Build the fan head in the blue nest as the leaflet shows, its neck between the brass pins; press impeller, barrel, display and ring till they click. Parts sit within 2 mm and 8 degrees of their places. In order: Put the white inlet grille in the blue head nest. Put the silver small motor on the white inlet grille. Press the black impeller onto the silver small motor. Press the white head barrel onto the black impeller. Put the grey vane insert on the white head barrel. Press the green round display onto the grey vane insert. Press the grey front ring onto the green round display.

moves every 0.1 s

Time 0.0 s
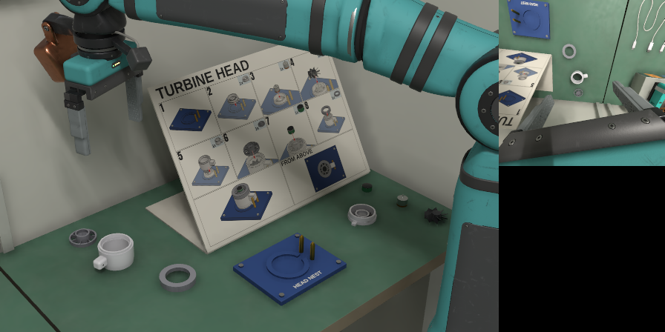C530 R447630494500600500451500413110

R501499500500500500497
R507501500500502500500
R516505500500506500493
R532512500500512500500
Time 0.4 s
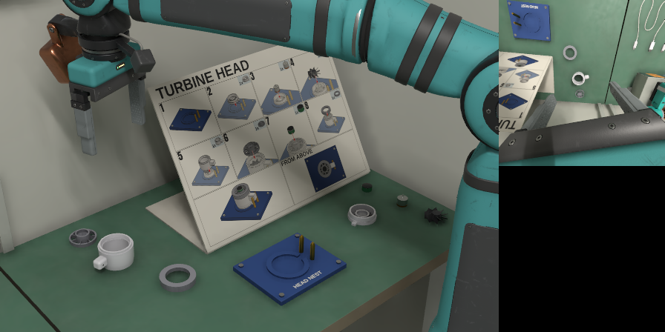C530 R450632494500600500448500415100

R547518500500518500493
R558523500500523500500
R564525499500525500494
R566527500500526500500
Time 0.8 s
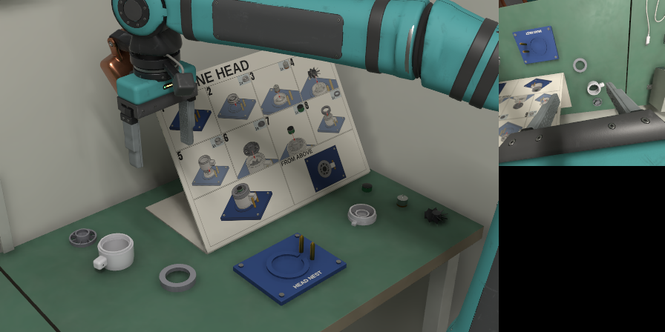C530 R468639494500600500428500431087

R566527500500526500493
R567527500501526500500
R566527500501526500494
R566527502501527499500
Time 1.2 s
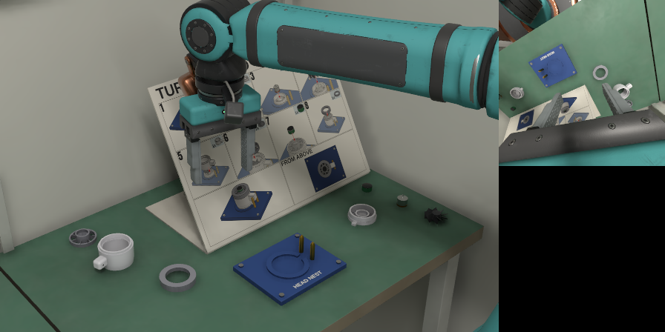C530 R490649495499600500410499456074

R565529506500527499496
R563530512500529499500
R561531517500530500500
R558532524501531500500
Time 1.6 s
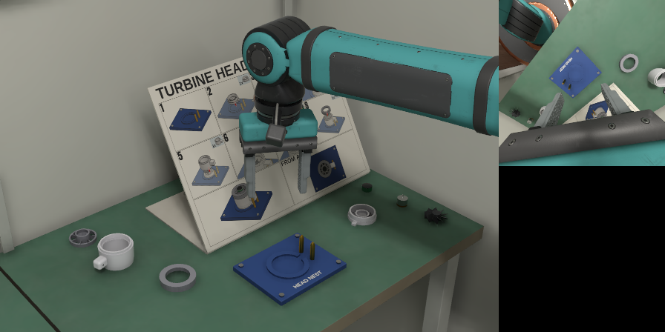C530 R511659499499600499401499488070

R554532531501531499500
R550533538501532499500
R546533543501532499500
R544534546500532499500
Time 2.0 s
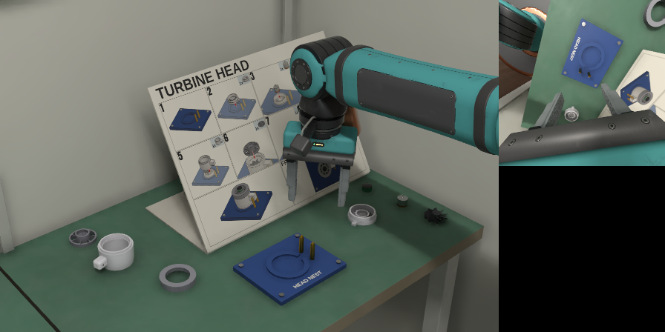C530 R527671511499600500403499525070

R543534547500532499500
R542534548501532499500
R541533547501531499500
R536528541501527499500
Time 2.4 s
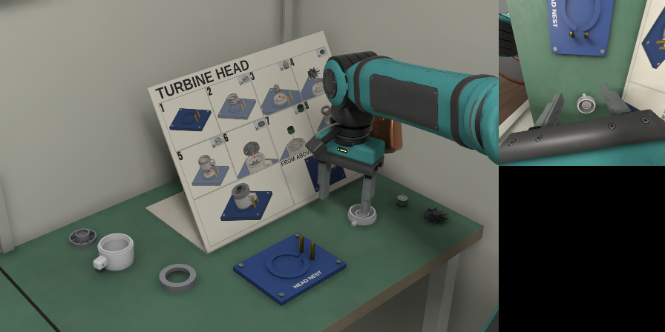C530 R540682527499600499419499558070

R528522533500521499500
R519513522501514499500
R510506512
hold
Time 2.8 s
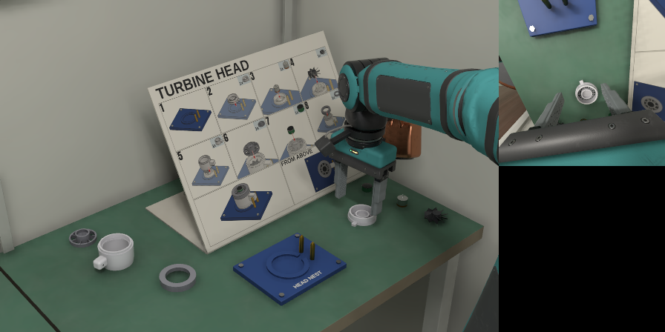C530 R546687534499600500429500570070

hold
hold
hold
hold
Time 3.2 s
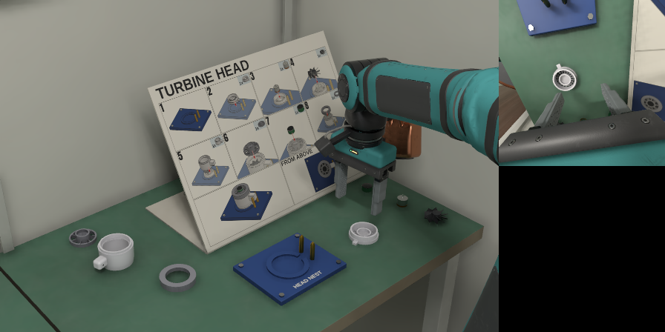C530 R546687534500600500429500570070

hold
hold
R501499498500501500500
R502501490499504500500
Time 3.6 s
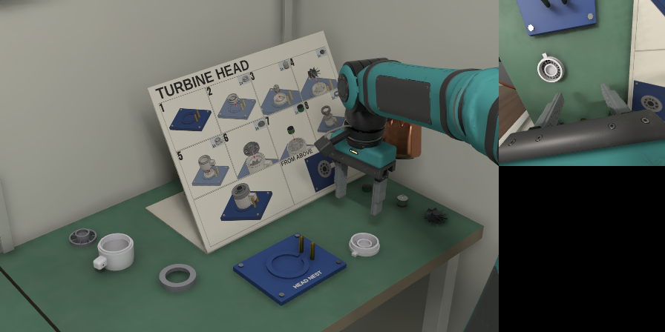C530 R546687534500600500429500571070

R502503480499507499500
R503507466499513499500
R503509457500516500500
R503509458500516500500
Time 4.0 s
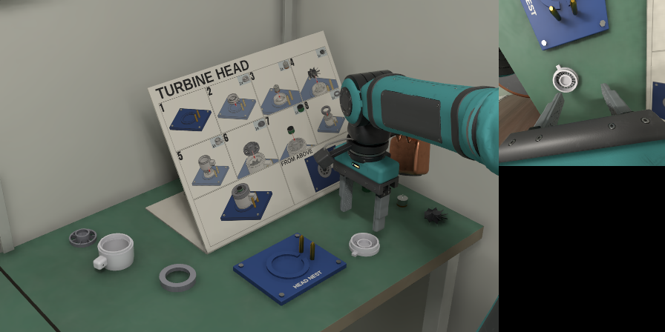C530 R547689523500600500440501580070

R503507466500513500500
R502504480500508500500
hold
R501500497
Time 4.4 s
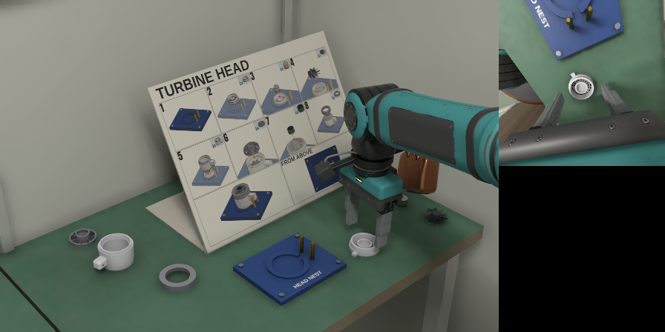C530 R548691516500600500448500585070

hold
hold
R500504499
R500509499
R500512499
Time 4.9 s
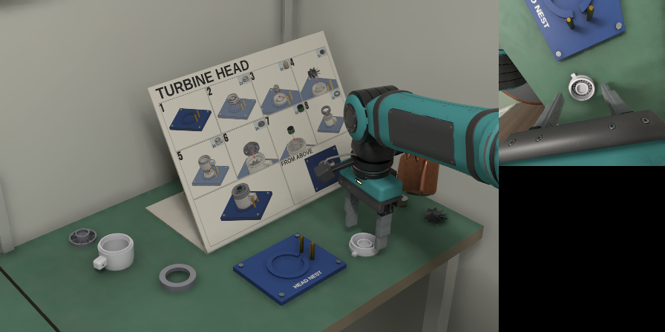C530 R548692516500600500448500585070

R500511499
R501508500
R501505500
hold
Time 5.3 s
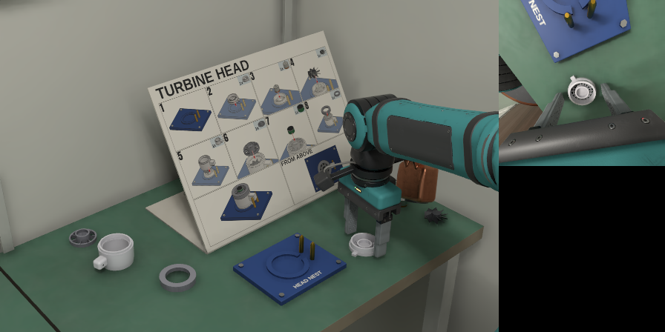C530 R548696516500600500448500585070

hold
R500499500500500500468
hold
hold
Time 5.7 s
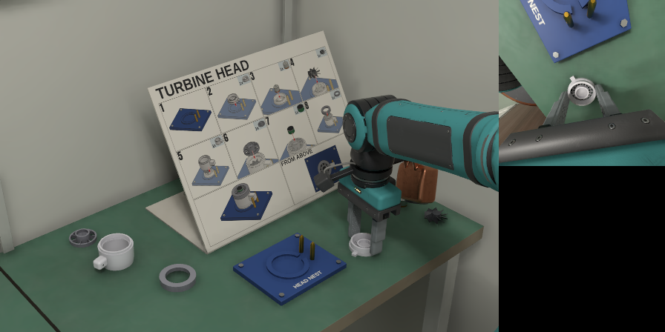C530 R548696516500600500448500585048

hold
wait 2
R501495499
R501489499
R499478498500495500500
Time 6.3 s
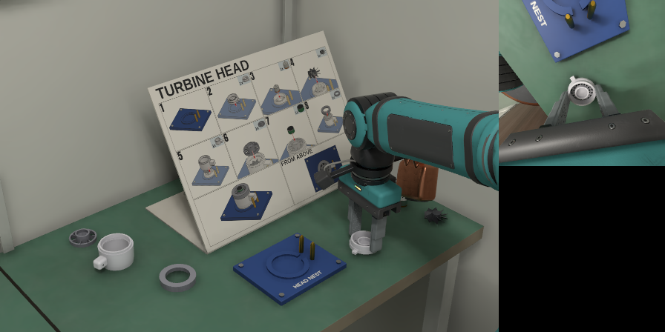C530 R548694516500600500448500585047

R496471498500488500500
R491470496500477500500
R487474494500468500500
R485481493500461500500
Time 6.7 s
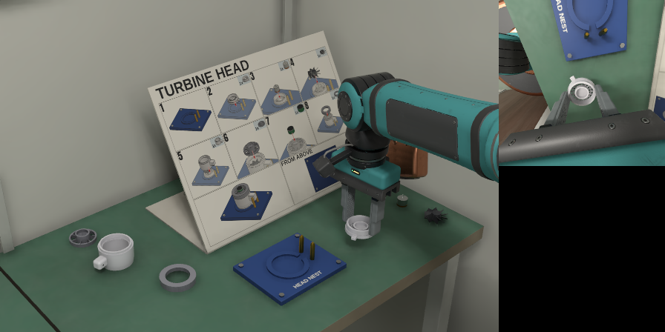C530 R544685515501600500427501568047

R484486492500459501500
R484492492499458501500
R484494492499458501500
R483496492500458500500
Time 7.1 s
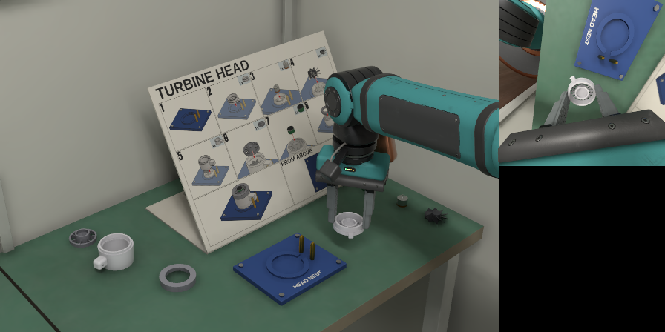C530 R539682512501600500403501526047

R484497492500458500500
R484498492500458501500
R484498492500458501500
R484498492500458501500
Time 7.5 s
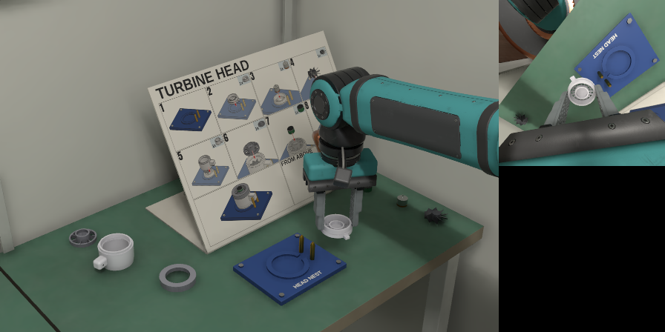C530 R533681509501600500403501477047

R483497492500457500500
R483497492500457500500
R484497492499458500500
R484498492499458501500
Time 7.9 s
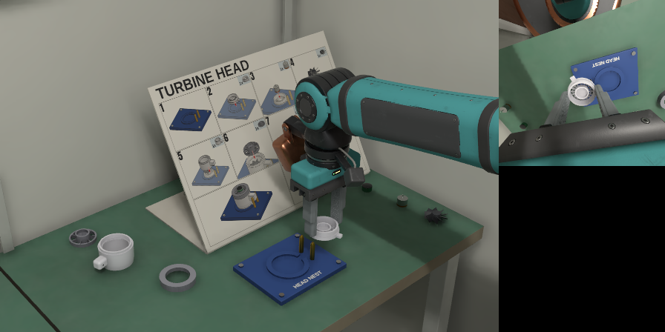C530 R528681507501600501425501433047

R484498492499458501500
R483498492500458501500
R483498492500458500500
R484498492500458500500
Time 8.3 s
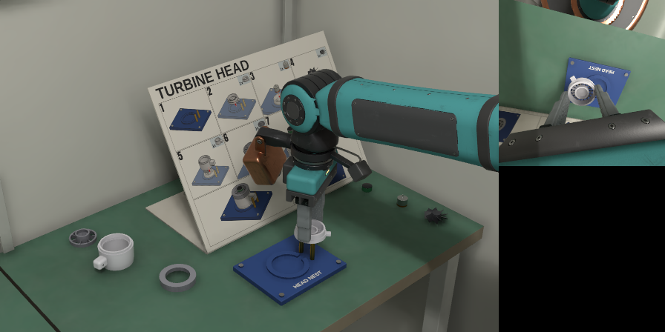C530 R522680504501600501466501406047

R484499492500458500500
R484500492499458501500
R484502492499458501500
R485507493499461500500
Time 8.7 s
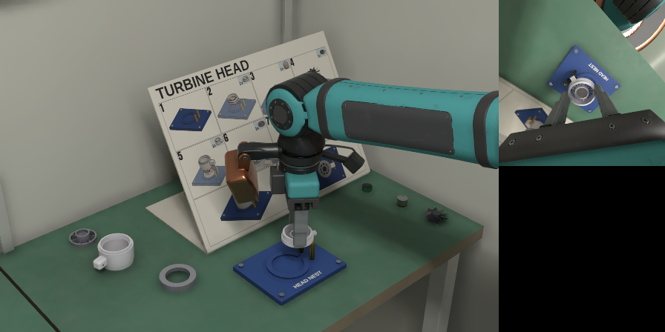C530 R517681501500600500514500401047

R487512494500466500500
R491518496500478500500
R496522497
R499523499
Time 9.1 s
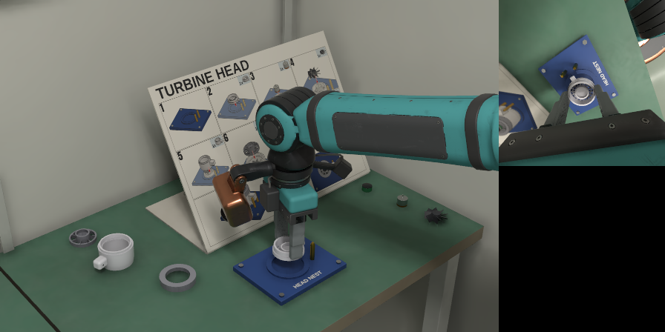C530 R514687500500600500538500407047

R500520499
R501513500
hold
hold
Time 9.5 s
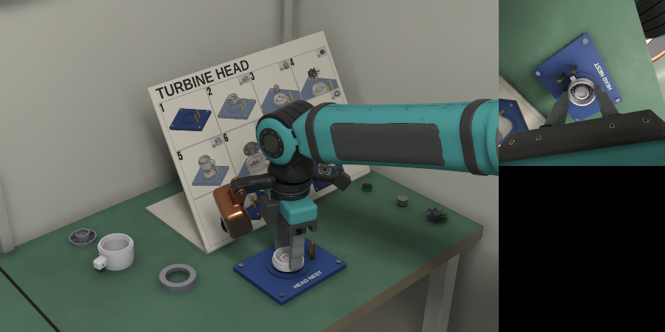C530 R514691500500600500538500407047

hold
R500503499
R499506499
R499506500
hold
